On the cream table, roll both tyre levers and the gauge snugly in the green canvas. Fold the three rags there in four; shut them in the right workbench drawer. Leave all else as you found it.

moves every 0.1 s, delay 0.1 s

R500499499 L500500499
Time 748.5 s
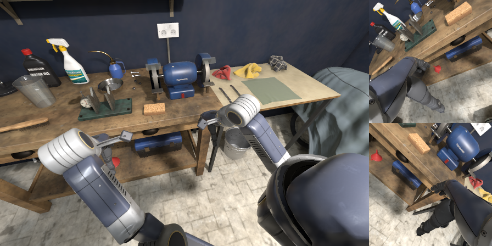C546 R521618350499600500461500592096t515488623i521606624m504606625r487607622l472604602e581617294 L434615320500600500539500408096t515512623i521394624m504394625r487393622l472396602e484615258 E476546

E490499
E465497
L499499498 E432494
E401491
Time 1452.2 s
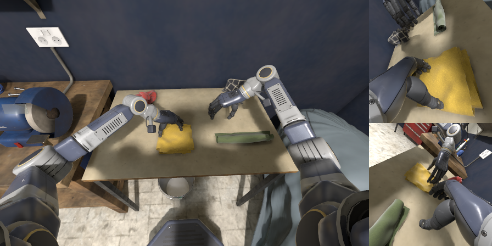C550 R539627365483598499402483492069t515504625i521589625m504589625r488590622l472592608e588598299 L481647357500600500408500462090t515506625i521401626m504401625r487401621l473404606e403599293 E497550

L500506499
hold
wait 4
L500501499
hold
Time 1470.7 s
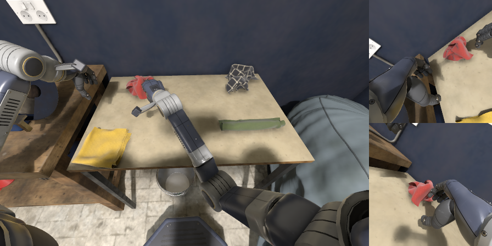C550 R458612384472582551461442571050t515514624i521580626m504579625r488580622l472582609e522622283 L409588366500598518504518402060t515491625i521416625m504416626r487415621l473416611e378582272 E497550

R501503515505488504500
R502504517505487504500
R501504517505487505500
R501504517506487505500
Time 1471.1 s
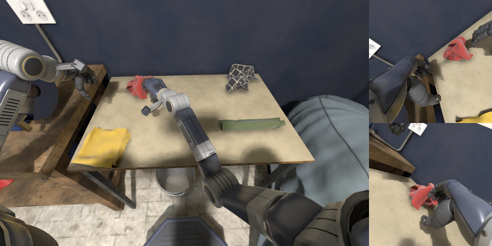C550 R457613391458576550452435559050t515514624i521580626m504579625r488580622l472582609e528621289 L409588366499598518504518402060t515491625i521416625m504416626r487415621l473416611e378582272 E497550

R502504517506487505500
R503504518505487505500e509485521
R499504518504489504500e497482518
R491504516503494503500
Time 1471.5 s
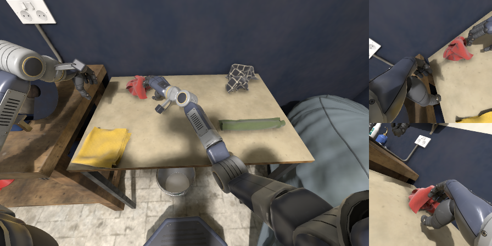C550 R457615398446570547447429546050t515514624i521580626m504579625r488580622l472582609e532615297 L409588366499598518504518402060t515491625i521416625m504416626r487415621l473416611e378582272 E497550

R486506515
R485508516
R488506512
R494502505
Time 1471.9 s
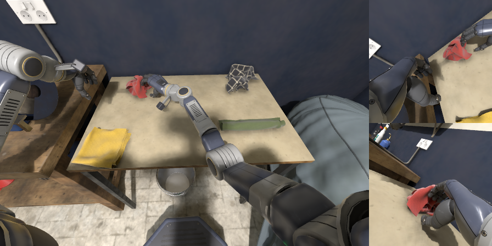C550 R451619406443568546447427543050t515514624i521580626m504579625r488580622l472582609e526606303 L409588366499598518504518402060t515491625i521416625m504416626r487415621l473416611e378582272 E497550

L502499499
hold
hold
hold
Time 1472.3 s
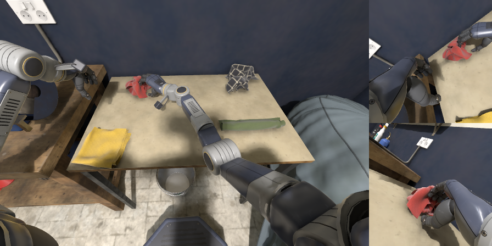C550 R450619407443568546447427543050t515514624i521580626m504579625r488580622l472582609e525605303 L410588366499598518504518402060t515491625i521416625m504416626r487415621l473416611e378582272 E497550

hold
hold
R502498498
hold
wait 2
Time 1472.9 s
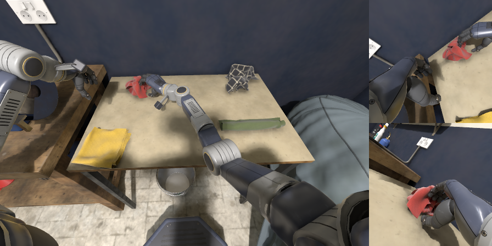C550 R450619407443568546447427543050t515514624i521580626m504579625r488580622l472582609e525605303 L410588366499598518504518402060t515491625i521416625m504416626r487415621l473416611e378582272 E497550

R500497499t500492500i500507500m500508500r500507500l500508500
R499495500t500486500i500514500m500514500r500514500l500513498
R498494500
R498495500
R499496500t500496500
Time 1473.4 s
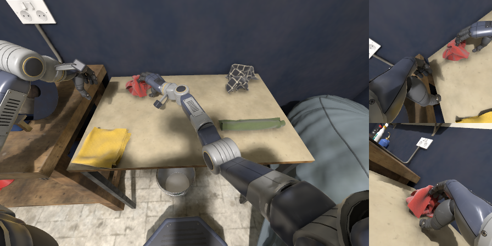C550 R449617407443568546447427543076t515502624i521593626m504593625r488594622l472594607e525604304 L410588366499598518504518402060t515491625i521416625m504416626r487415621l473416611e378582272 E497550

R499496500t500497500
R498495500
R498495500t501500500
R498497499t500501500
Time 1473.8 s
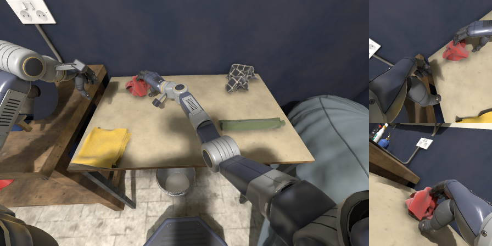C550 R448616408443568546447427543079t515499624i521593626m504593625r488594622l472594607e524602305 L410588366499598518504518402060t515491625i521416625m504416626r487415621l473416611e378582272 E497550

R497499499t500501500
R497499499
R496499499
R494499498501500500500
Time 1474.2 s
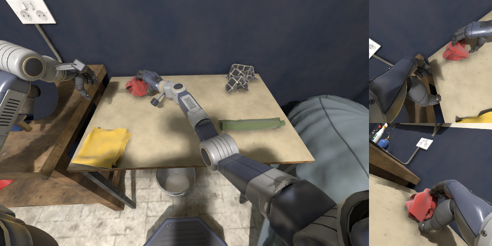C550 R446616408443568546447427543078t515500624i521593626m504593625r488594622l472594607e522601305 L410588366499598518504518402060t515491625i521416625m504416626r487415621l473416611e378582272 E497550

R492499497
R492499497
R492498497
R492498497
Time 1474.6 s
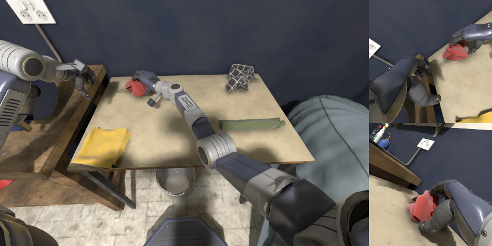C550 R442616408444568547447427543078t515500624i521593626m504593625r488594622l472594607e520598305 L410588366499598518504518402060t515491625i521416625m504416626r487415621l473416611e378582272 E497550

R492499498
R496499498
hold
R502499498
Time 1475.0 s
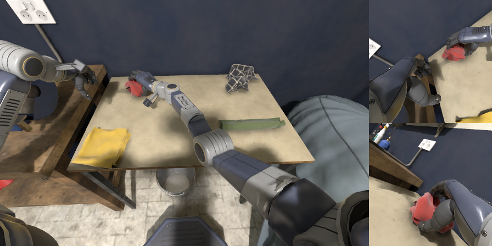C550 R439616408444568546447427543078t515500624i521594626m504593625r488594622l472594607e518596306 L410588366499598518504518402060t515491625i521416625m504416626r487415621l473416611e378582272 E497550

hold
hold
R507497498
R513496497
R516497496
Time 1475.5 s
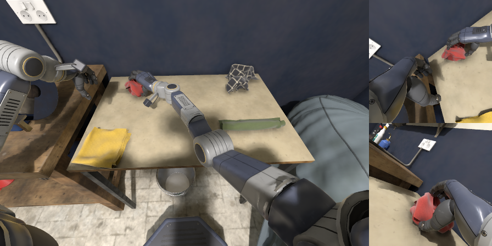C550 R442616407444568547447427543078t515500624i521594626m504593625r488594622l472594607e520599305 L410588366500598518504518402060t515491625i521416625m504416626r487415621l473416611e378582272 E497550

R515497495
R515496495
R514496496
R508498497
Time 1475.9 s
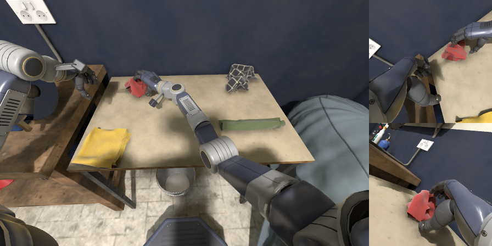C550 R447615406444568547447427543078t515500624i521594626m504593625r488594622l472594607e524605303 L410588366499598518504518402060t515491625i521416625m504416626r487415621l473416611e378582272 E497550

hold
R501499499
hold
hold
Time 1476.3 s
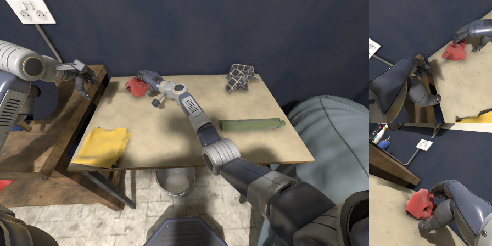C550 R448615406443568547447427543078t515500624i521594626m504593625r488594622l472594607e525605303 L409588366499598518504518402060t515491625i521416625m504416626r487415621l473416611e378582272 E497550

hold
R496500499499501500500
R491501499499501499500
R488501499499501499500
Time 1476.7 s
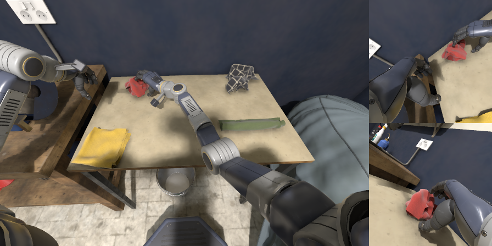C550 R446616406444569546447428544078t515500624i521594626m504593625r488594622l472594607e523604304 L409588366499598518504518402060t515491625i521416625m504416626r487415621l473416611e378582272 E497550

R488501499499502499500
R488501499499502499500
R489501499499502499500
R494500499
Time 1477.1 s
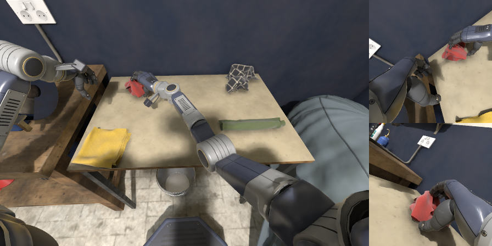C550 R440617407446571546447429547078t515500624i521594626m504593625r488594622l472594607e519600304 L410588366499598518504518402060t515491625i521416625m504416626r487415621l473416611e378582272 E497550

hold
hold
hold
R501499498t500505500i500496500m500496500r500497500l500496501
R501500497m500495500r500496500l500496502
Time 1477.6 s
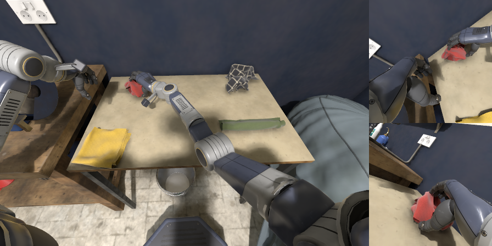C550 R440617407447571547447429547074t515502624i521592626m504591625r488593622l472592608e519599305 L410588366499598518504518402060t515491625i521416625m504416626r487415621l473416611e378582272 E497550

R502500497t500505500i500496500m500495500r500496500l500496501
R502500497t500505500i500496500m500495500r500496500l500492501
R502500498t500505500i500496500m500495500r500496500
R502501498t500505500i500496500m500495500r500496500l500494500
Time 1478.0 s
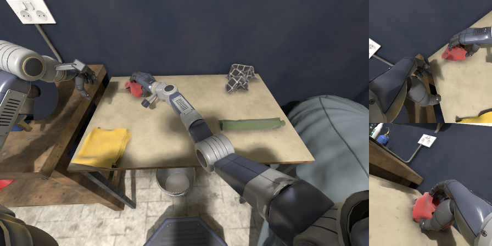C550 R440618406447571547447429547062t515508624i521587625m504585625r488587622l472583609e519600304 L410588366499598518504518402060t515491625i521416625m504416626r487415621l473416611e378582272 E497550

R502501497t500505500i500495500m500495500r500495500l500496500
R502501497t500505500m500495500r500495500l500495500
Rt500504500i500495500m500495500r500495500l500495500
R502500498t500504500i500495500m500495500r500495500l500495500
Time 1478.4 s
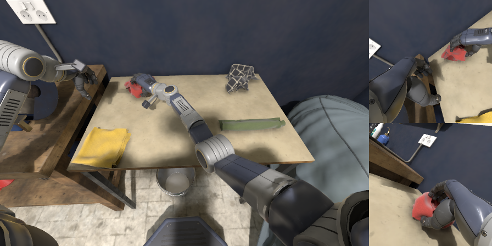C550 R440618406447571547447429547053t515513624i521582626m504580625r488582622l472578609e519601304 L410588366499598518504518402060t515491625i521416625m504416626r487415621l473416611e378582272 E497550

Rt500504500i500495500m500495500r500495500l500495500
Rt500504500i500495500m500495500r500495500l500495500
R501499498t500504500i500495500m500495500r500495500l500495500
Rt500504500i500495500m500495500r500495500l500495500
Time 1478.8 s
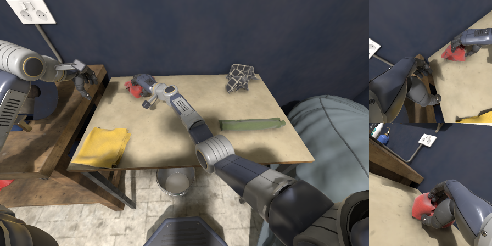C550 R440619406447571547447429547042t515517624i521576626m504574625r488576622l472572609e519601304 L410588366499598518504518402060t515491625i521416625m504416626r487415621l473416611e378582272 E497550

Rt500504500i500494500m500495500r500494500l500495500
Rt500504500i500494500m500495500r500494500l500495500
Rt500504500i500494500m500495500r500494500l500495500
Rt500504500i500494500m500495500r500494500l500495500
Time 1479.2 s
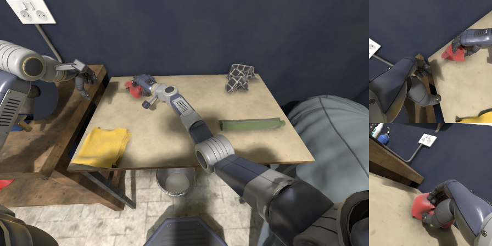C550 R440619406447571547447429547030t515522624i521568626m504567625r488568622l472565609e519601304 L410588366499598518504518402060t515491625i521416625m504416626r487415621l473416611e378582272 E497550

Rt500505500i500494500m500495500r500494500l500495500
Rt500505500i500494500m500495500r500494500l500495500
Rt500505500i500494500m500495500r500494500l500495500
Rt500505500i500494500m500495500r500494500l500494500
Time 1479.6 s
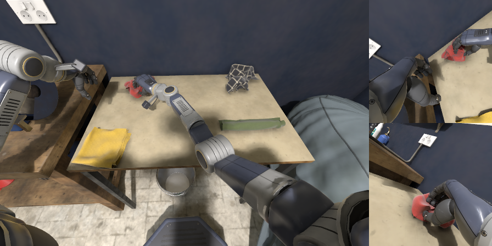C550 R440619406447571547447429547018t515528624i521561626m504560625r488561622l472559609e519601304 L410588366499598518504518402060t515491625i521416625m504416626r487415621l473416611e378582272 E497550

Rt500505500i500494500m500495500r500494500l500494500
Rt500505500i500494500m500495500r500494499l501494500
Rt500505500i500493500m500495500r500494499l501494500
Rt500506500i500493499m500495500r500494500l500495500
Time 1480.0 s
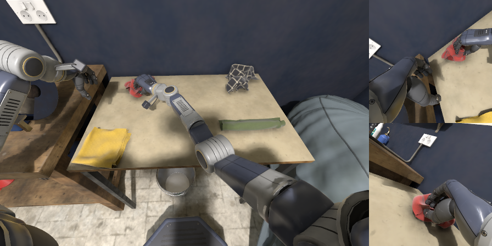C550 R440619406447571547447429547007t515532625i521555626m504555626r488554621l472552610e519601304 L410588366499598518504518402060t515491625i521416625m504416626r487415621l473416611e378582272 E497550

Rt500506500i500492498m500495500
Rt500506499m500494499r500495500
Rt500508499m500494499r500496500
Rt500505499i500498499m500498499
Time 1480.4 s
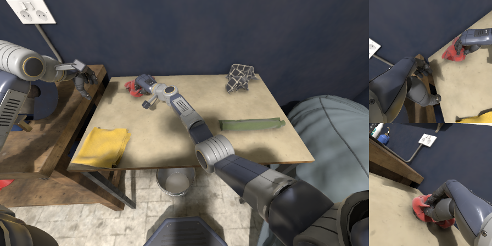C550 R440619406447571547447429547001t515535626i521551626m504550626r488548622l472549609e519601304 L410588366499598518504518402060t515491625i521416625m504416626r487415621l473416611e378582272 E497550

Rt501514496i499493498m500497498
Rt502522492i498488495m501494496
Rt502526490i498485494m501492496
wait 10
R505489496500501499500
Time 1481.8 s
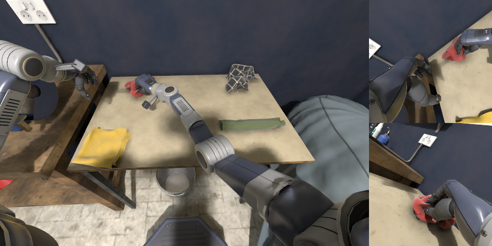C550 R440619406447571547447429547000t515536625i520551626m505551626r488547622l472549609e519601304 L410588366499598518504518402060t515491625i521416625m504416626r487415621l473416611e378582272 E497550

R507479493499502499500
R508474491499502499500e516507502
R507475491499502499500
R507475492499502499500
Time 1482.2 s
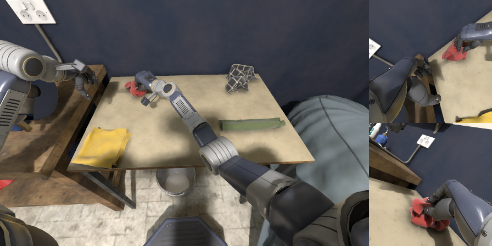C550 R443611404449572547447431549000t515536625i520551626m505550626r488547622l472549609e525605304 L410588366499598518504518402060t515491625i521416625m504416626r487415621l473416611e378583272 E497550

R507476492498502499500
R508476492498502499500
R509476492499503499500
R514476489499503499500
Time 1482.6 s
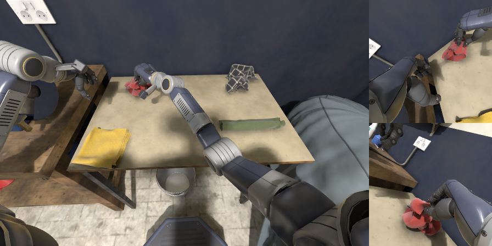C550 R446599400453574548448433552000t515536625i520551626m505550626r488547622l472549609e526606303 L410589366500598517504517402060t515491625i521416625m504416626r487415621l473416611e378583272 E497550

R519476486498504500500
R522476485498504501500
R522476484498504501500
R522477484498504501500
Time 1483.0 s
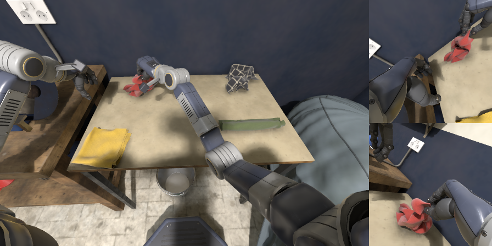C550 R455589394455575548451434557000t515537625i520551626m505550626r488547622l472549609e528610301 L410589366500598517504517402060t515491625i521416625m504416626r487415621l473416611e378583272 E497550

R522476485498504501500
R522477485498504500500
R522476484498504500500
R522476484498503501500
